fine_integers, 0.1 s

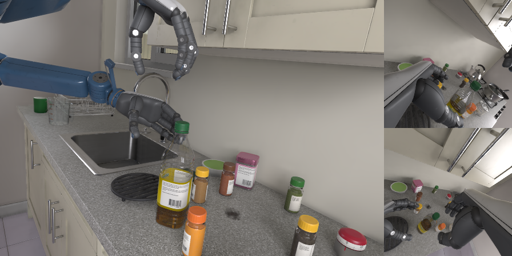R 517 213 399, 0 0 -100, 100 8 0, 64, tips 21 24 177, 30 109 178, 6 109 178, -18 110 173, -39 113 155. L 518 318 221, 47 -76 -45, -85 -52 0, 125, tips 21 7 177, 30 -140 178, 6 -140 178, -18 -140 173, -39 -141 149. Camera 615 -389 414, -1 97 -23, 99 4 12
51681,21273,39893,-21331,-23051,-19,6363,2118,2401,17652,2967,10909,17806,581,10880,17788,-1763,10976,17269,-3904,11267,15508,51797,31783,22080,20133,-11257,12425,12528,2148,683,17655,2985,-13979,17811,578,-13969,17818,-1773,-14031,17255,-3941,-14058,14923

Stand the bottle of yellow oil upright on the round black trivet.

51643,21275,39875,-21332,-23055,-16,6380,2141,2427,17660,2964,10911,17732,579,10873,17793,-1766,10957,17266,-3902,11252,15509,52203,31304,21703,20133,-11262,12423,12106,2148,333,17655,2985,-13630,17811,578,-13719,17818,-1773,-13681,17255,-3940,-14222,14896
